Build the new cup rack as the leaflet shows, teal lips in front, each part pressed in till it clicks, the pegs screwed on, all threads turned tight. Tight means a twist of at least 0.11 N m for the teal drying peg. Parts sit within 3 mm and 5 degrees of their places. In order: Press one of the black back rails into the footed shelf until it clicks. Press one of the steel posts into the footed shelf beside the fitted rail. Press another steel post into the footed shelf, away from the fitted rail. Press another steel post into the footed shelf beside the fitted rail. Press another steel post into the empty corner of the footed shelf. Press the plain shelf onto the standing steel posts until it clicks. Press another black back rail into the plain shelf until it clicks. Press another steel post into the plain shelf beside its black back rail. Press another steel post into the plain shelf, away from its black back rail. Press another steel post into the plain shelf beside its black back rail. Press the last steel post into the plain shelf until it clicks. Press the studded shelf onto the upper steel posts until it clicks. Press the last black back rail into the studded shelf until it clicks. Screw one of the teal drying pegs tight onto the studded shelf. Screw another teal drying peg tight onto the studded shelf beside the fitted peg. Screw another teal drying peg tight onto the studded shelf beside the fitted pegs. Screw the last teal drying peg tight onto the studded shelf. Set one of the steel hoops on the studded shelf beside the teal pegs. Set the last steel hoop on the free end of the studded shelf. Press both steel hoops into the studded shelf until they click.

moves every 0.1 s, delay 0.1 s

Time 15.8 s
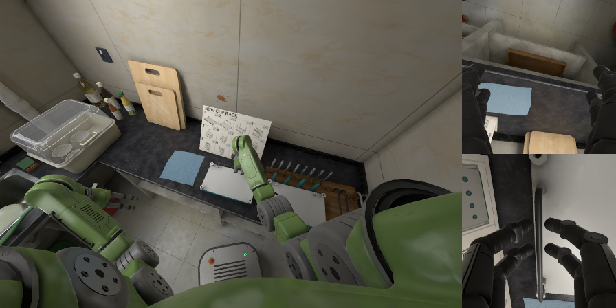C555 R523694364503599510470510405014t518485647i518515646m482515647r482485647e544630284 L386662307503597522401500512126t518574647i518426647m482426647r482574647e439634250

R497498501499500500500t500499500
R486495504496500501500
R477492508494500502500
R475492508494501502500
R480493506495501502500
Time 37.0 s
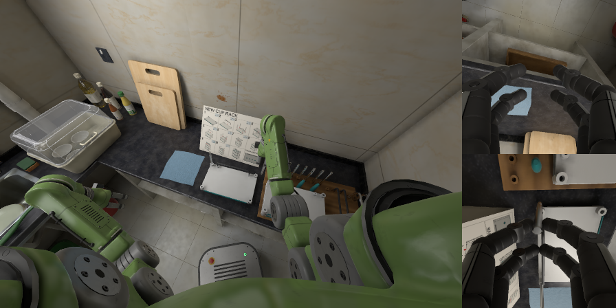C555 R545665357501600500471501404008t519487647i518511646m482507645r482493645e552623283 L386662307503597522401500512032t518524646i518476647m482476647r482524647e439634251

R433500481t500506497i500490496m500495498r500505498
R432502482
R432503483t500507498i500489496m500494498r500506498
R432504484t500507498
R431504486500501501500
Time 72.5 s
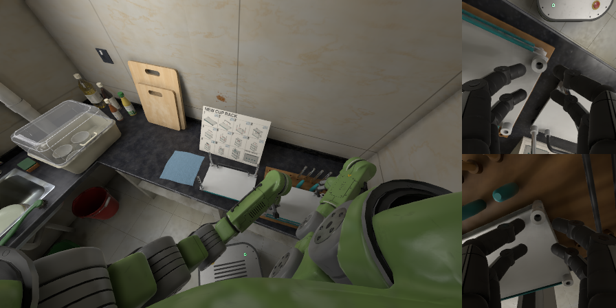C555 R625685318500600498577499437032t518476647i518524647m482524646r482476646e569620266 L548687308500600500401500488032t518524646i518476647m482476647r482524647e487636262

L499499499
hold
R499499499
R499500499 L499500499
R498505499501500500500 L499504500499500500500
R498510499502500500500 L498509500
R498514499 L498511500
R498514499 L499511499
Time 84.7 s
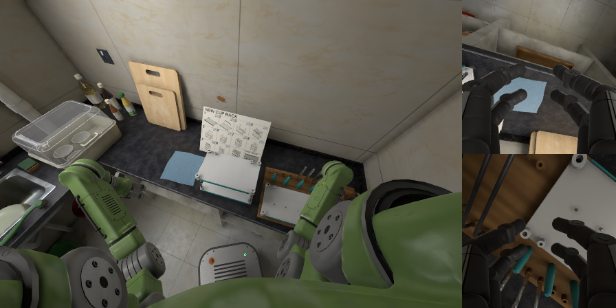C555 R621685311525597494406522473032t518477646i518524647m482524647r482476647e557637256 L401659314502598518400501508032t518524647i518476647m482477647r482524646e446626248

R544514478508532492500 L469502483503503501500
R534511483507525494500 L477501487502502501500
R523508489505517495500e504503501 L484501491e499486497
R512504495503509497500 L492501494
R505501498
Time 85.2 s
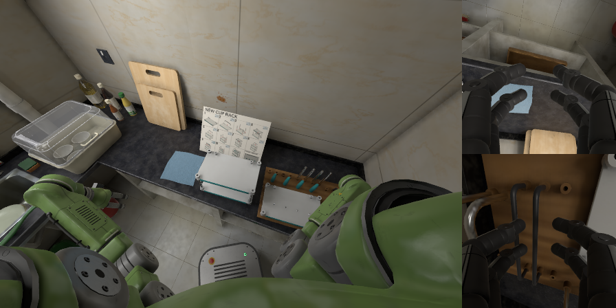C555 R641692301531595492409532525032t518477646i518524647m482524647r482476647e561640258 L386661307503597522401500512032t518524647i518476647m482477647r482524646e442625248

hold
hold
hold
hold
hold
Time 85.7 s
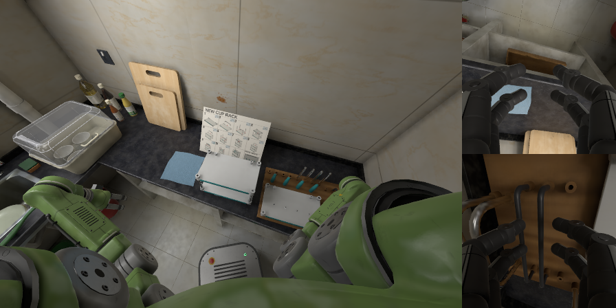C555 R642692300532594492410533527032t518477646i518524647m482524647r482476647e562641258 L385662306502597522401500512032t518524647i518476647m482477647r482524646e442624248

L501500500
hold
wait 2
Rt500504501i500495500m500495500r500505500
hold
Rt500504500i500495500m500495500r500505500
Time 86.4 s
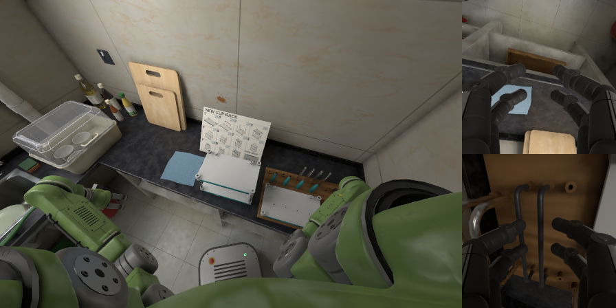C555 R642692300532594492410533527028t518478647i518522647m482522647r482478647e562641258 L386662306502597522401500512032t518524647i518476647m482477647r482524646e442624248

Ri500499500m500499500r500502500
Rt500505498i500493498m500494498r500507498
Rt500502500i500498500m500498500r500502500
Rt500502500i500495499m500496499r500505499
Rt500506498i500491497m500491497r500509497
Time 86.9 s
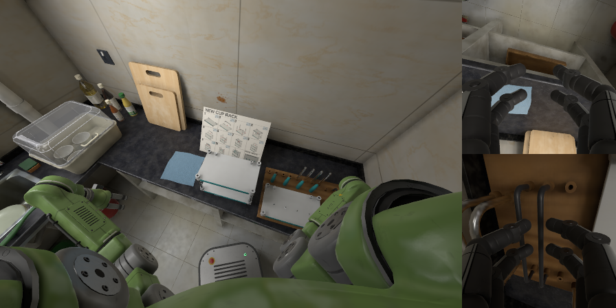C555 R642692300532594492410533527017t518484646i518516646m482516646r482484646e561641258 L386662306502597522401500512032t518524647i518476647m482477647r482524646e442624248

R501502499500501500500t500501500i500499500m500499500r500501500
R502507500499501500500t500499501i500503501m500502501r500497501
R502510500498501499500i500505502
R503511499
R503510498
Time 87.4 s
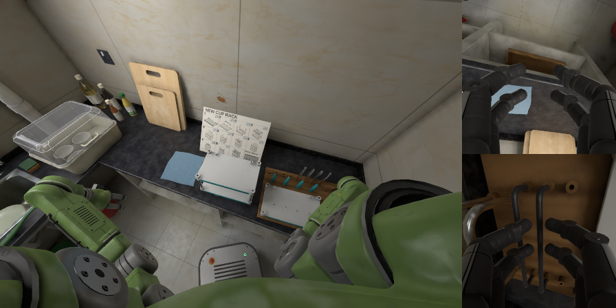C555 R643695300533594489410535528016t518484647i518516646m482515646r482485646e562641259 L386662306502597522401500512032t518524647i518476647m482477647r482524646e442624248

R503509498
R503505499
R501502499
hold
hold
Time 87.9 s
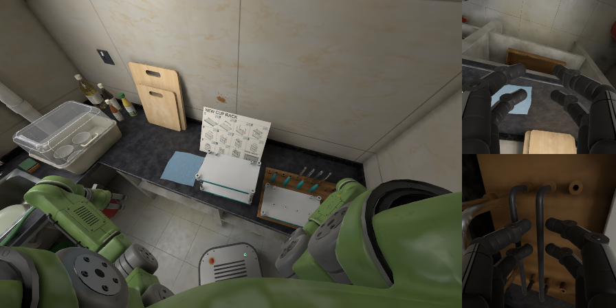C555 R644699300533594489410535528016t518484647i518516646m482516646r482484646e563641259 L386662306502597522401500512032t518524647i518476647m482477647r482524646e442624248

hold
Rt500505500i500496500m500496500r500504500
hold
Rt500505500i500495500r500505500
Rt500505500i500495500m500496500r500505500
Rt500505500i500495500m500496500r500505500
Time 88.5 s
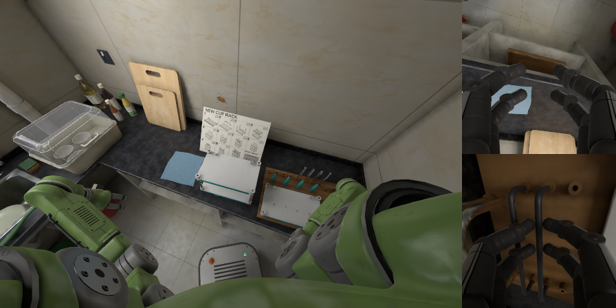C555 R644699300533594489410535528008t518489647i518512647m482512646r482488646e563641259 L386662306502597522401500512032t518524647i518476647m482477647r482524646e442624248

Rt500500499i500501500m500499500r500505500
Rt500504498i500495498m500496498r500504498
Rt500507496i500490495m500491496r500508496
Rt500507497r500507496
Rm500492497
Ri500491497
Rt500506498
hold
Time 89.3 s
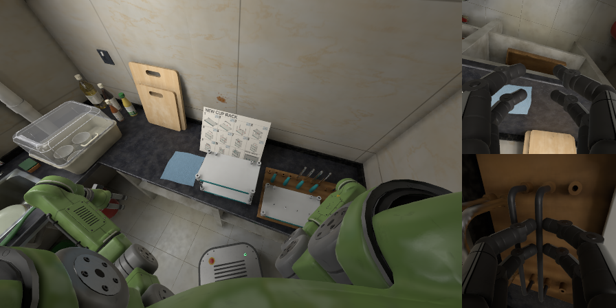C555 R644699300533594489410535528005t518490646i518511646m482511646r482490646e563641259 L386662306502597522401500512032t518524647i518476647m482477647r482524646e442624248

R500497499
R500492499
R501487499
R501482499
R502472500500499501500
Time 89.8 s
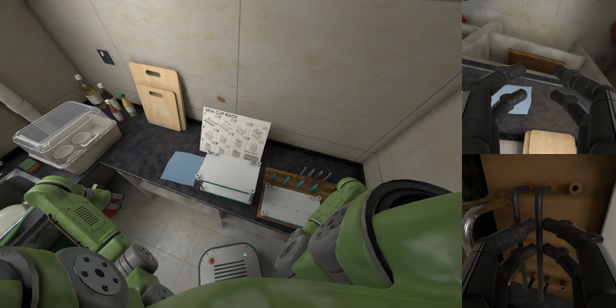C555 R644696300533594489410535528005t518490647i518511647m482511646r482490646e563641259 L386662306502597522401500512032t518524647i518476647m482477647r482524646e442624248

R505459500500496502500
R506446504500494502500
R503439508499492502500
R491440515499490502500
R474447522500489503500
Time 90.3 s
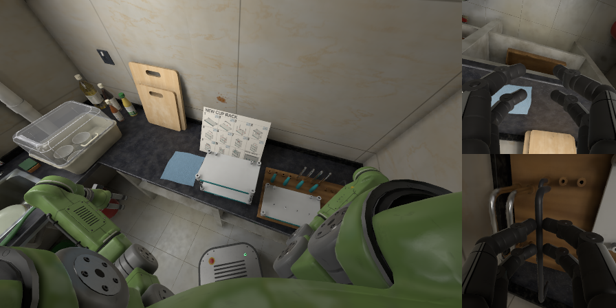C555 R645674302532594492408533520005t518490647i518511647m482511646r482490646e567637262 L386662306502597522401500512032t518524647i518476647m482477647r482524646e442624248

R459458526500488503500
R449468527499488503500
R443477527499487503500
R441483527500485503500
R440488526500484503500
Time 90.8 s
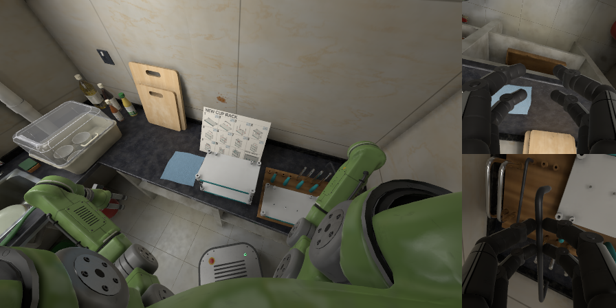C555 R625653315529596497404529500005t518490647i518511647m482511646r482490646e564629264 L386662306502598522401500512032t518524647i518476647m482477647r482524646e442624247

R439491526500484503500
R438494526500483503500
R438496526501482503500
R438498526501480503500
R438499525501479502500
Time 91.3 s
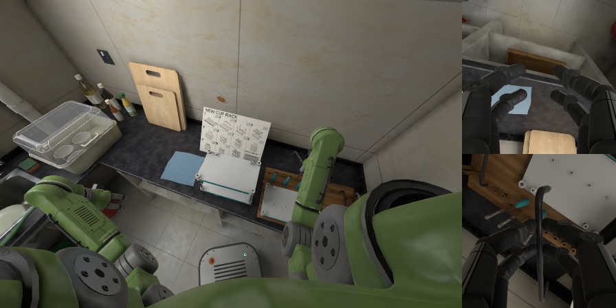C555 R594649330526596506408526472005t518490647i518511647m482511646r482490646e557625262 L386662306502598522401500512032t518524647i518476647m482477647r482524646e442624248

R438500525501479502500
R439502525501478502500
R439503526502477501500
R439504526503477500500
R439505526503476500500
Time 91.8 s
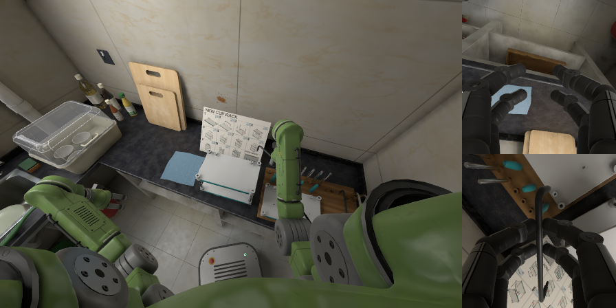C555 R562649344520597516424526440005t518490647i518511647m482511646r482490646e553626267 L386662306502598522401500512032t518524647i518476647m482477647r482524646e443624248

R440506526503475500500
R442506526504475499500
R446507525504475498500
R455506521504479498500
R467505515503484499500
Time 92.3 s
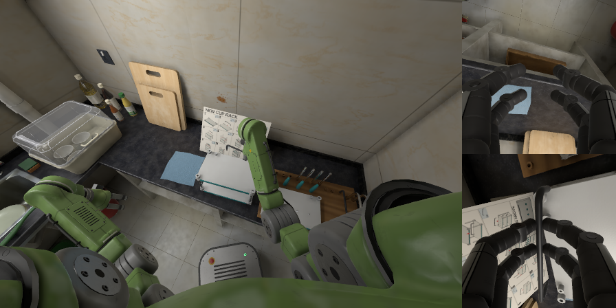C555 R532652359514595528457531415005t518490647i518511647m482511646r482490646e545629277 L386662306502597522401500512032t518524647i518476647m482477647r482524646e443624247

R480503508502490500500
R492501503
hold
R501500499501500500500
R501500499
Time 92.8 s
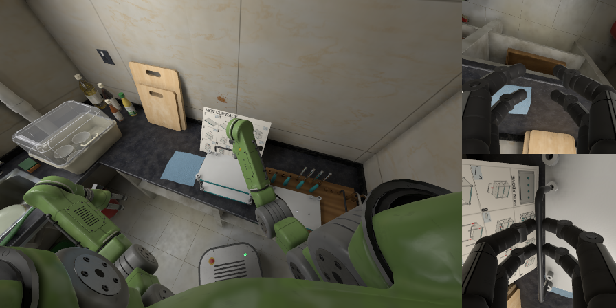C555 R522654364510594532471534410005t518490647i518511647m482511646r482490646e542629280 L386662306502597522401500512032t518524647i518476647m482477647r482524646e443624247

hold
hold
hold
R502499499
hold
hold
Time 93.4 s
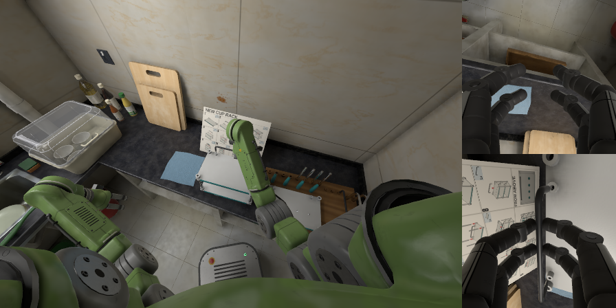C555 R523654364511594532471534410005t518490647i518511647m482511646r482490646e542630280 L386662306502597522401500512032t518524647i518476647m482477647r482524646e443624247

hold
R501501499
R500503499
R500504499499500500500
R500505499
R501505499
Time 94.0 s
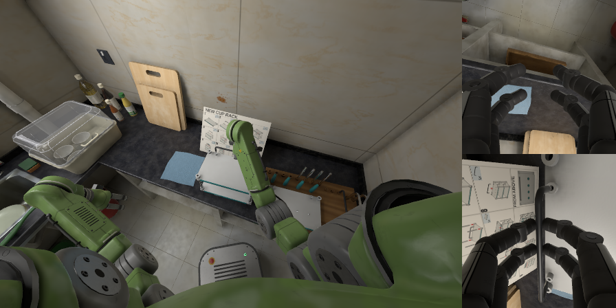C555 R522655364511594532472534410005t518490647i518511647m482511646r482490646e542630279 L386662306502597522401500512032t518524647i518476647m482477647r482524646e443624247

R501505499
R501505499t500505498i500490496m500492497r500506498
R501506499
R501505499
R501504499
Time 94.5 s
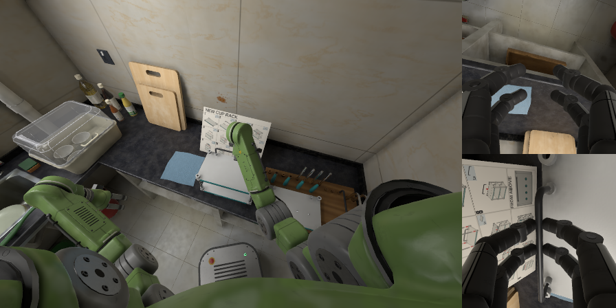C555 R523658364511594532472533410005t518490647i518511647m482511646r482490646e542631279 L386662306502597522401500512032t518524647i518476647m482477647r482524646e443624247

R501503499
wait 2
Ri500492496m500493497
Rt500502499i500496499m500497499r500503499
Rt500499500i500501500m500501500r500499500
Ri500501500
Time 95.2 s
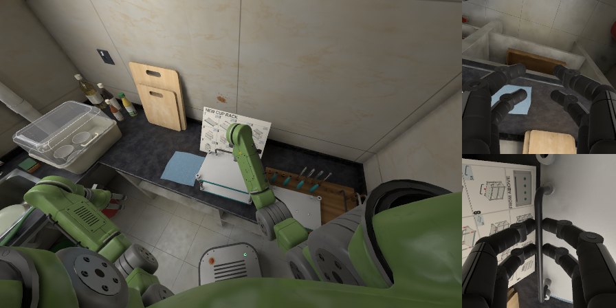C555 R522660364511594532471534410006t518489647i518511647m482511646r482489646e543631279 L386662306502597522401500512032t518524647i518476647m482477647r482524646e443624247

Rt500498500i500502500m500502500r500498500
Rt500498500i500502500m500502500r500498500
Rt500496500i500504500m500504500r500496500
Rt500496500r500496500
hold
hold
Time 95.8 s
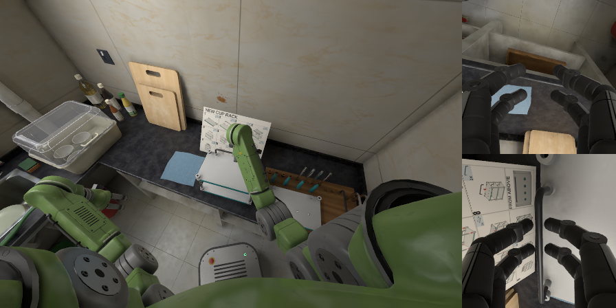C555 R523660364511594532471533410014t518485647i518515647m482515646r482485647e543632278 L386662306502597522401500512032t518524647i518476647m482477647r482524646e443624247

R500499499
R492497503492500503500
R481493508482500506500
R476490511478500507500
R478491510479500507500
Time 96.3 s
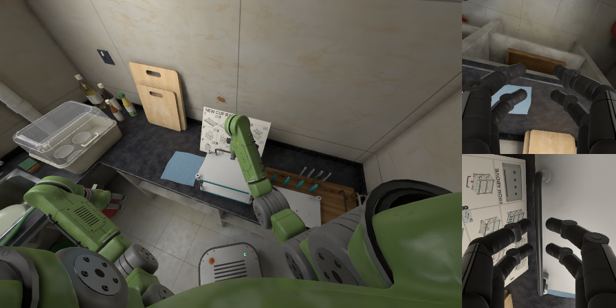C555 R517658366506599516470517406017t518484647i518516647m482516646r482484647e540627286 L386662306502597522401500512032t518524647i518476647m482477647r482524646e443624248

R486494506486500505500
R495496501
hold
hold
hold
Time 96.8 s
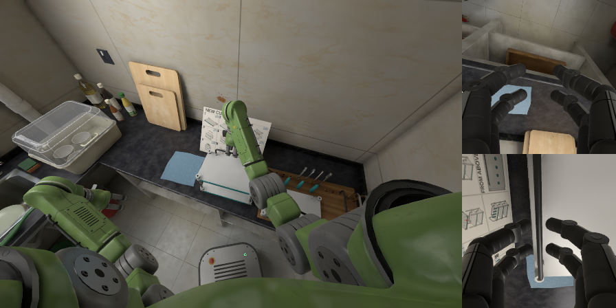C555 R512656367500600500470500405017t518484647i518516647m482516646r482484647e537617298 L386662306502597522401500512032t518524647i518476647m482477647r482524646e443624247

hold
hold
R500500500
hold
R501499499
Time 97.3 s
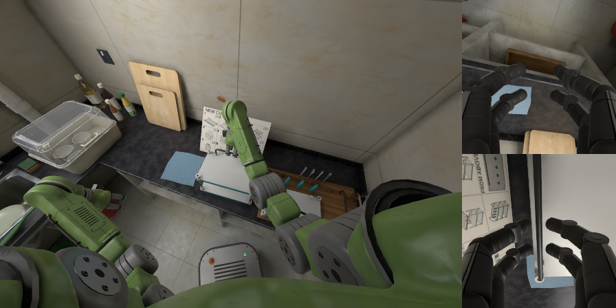C555 R512657367500600500470500405017t518484647i518516647m482516646r482484647e537617298 L386662306502598522401500512032t518524647i518476647m482477647r482524646e443624247

hold
hold
Rt500505500i500496500m500497500r500504500
Rt500506500i500495500m500496500r500505500
Rt500506500i500495500m500496500r500505500
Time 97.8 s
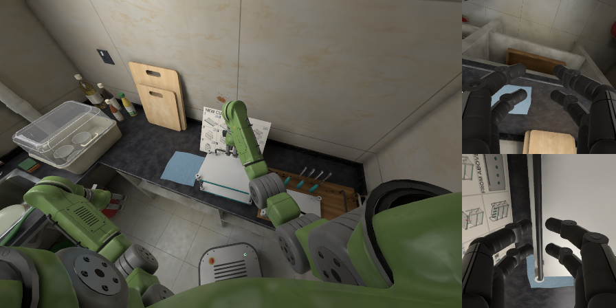C555 R512657367500600500470500405013t518486647i518515647m482515646r482485647e537617298 L386662306502597522401500512032t518524647i518476647m482477647r482524646e443624247

Rt500506500i500495500m500496500r500505500
Rt500506500i500495500m500496500r500505500
R501500499t500505500i500495500m500496500r500505500
R501503499i500494500m500495500r500505500
R501505499r500504500
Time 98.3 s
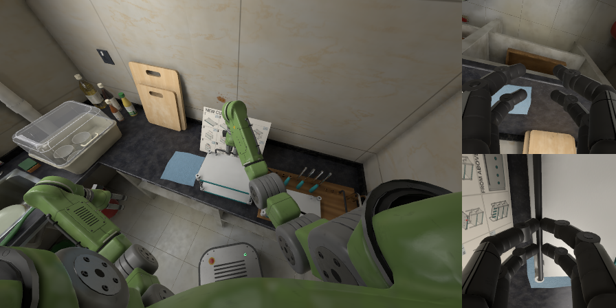C555 R512657368500600500470500405000t518494647i518508647m482509646r482492647e537617298 L386662306502597522401500512032t518524647i518476647m482477647r482524646e443624247

R501507499i500498499m500495500
R501509498t500507497i500490495m500492496r500509496
R502510499
R502511499
R502512499
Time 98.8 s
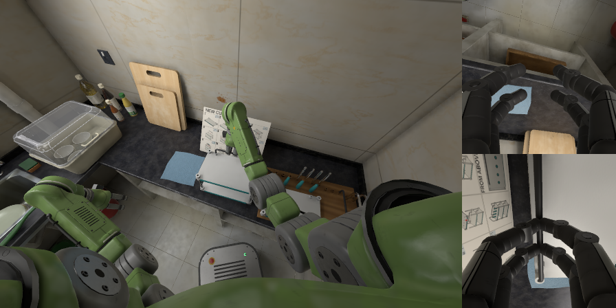C555 R512658369500600501470501405000t518496646i518507647m482508646r482495646e537618299 L386662307502597522401500512032t518524647i518476647m482477647r482524646e443624248

hold
hold
R502496498t500504498i500491496m500493497r500506497
R506483497t500496500i500499499m500500499r500498499
R520481492t500485501i500512500m500512501r500487500
R536486485t500480501i500518501m500519502r500480501
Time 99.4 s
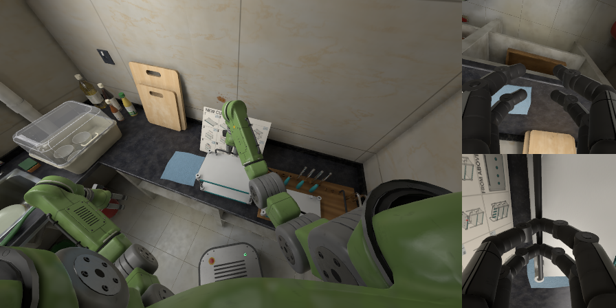C555 R513655367501600500470500405000t518496646i518506646m482506645r482495646e537616298 L386662306502598522401500512032t518524647i518476647m482477647r482524646e443624247

R552495480t500483500i500517501
R562500480
R566507483499499500500m500504500
R567511487
R566514492
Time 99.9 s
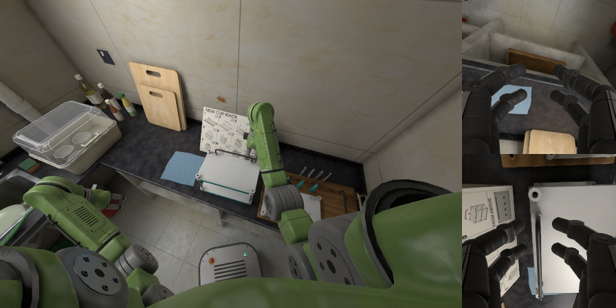C555 R538653359500600500470500405033t518475646i518524647m482525647r482476647e548617288 L386662306502597522401500512032t518524647i518476647m482477647r482524646e443624248

R566515494
R566516496
R566518497
R566518500
R565519501
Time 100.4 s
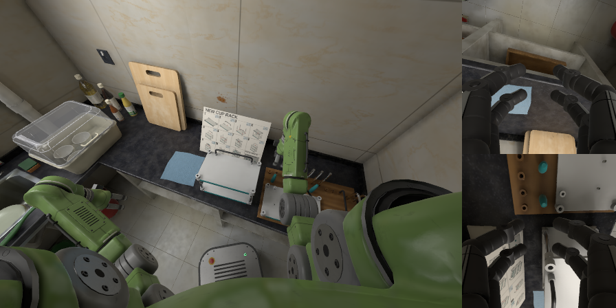C555 R572661356499600499471499404034t518475646i518525647m482525647r482475647e560621283 L386662306502597522401500512032t518524647i518476647m482477647r482524646e443624247

R561518501500500499500
R556516501
R543512500500500499500
R529507499
R514503499
